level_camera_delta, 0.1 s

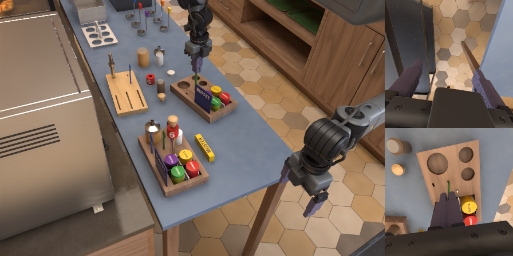R 54 713 1029, 0 100 1, 77 0 64, 3. L 299 672 440, 0 100 0, -38 0 92, 94. Base. Camera 851, 4 71 70, 100 -5 0

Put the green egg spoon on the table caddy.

R499501500500499501497 L500500500 B500500500
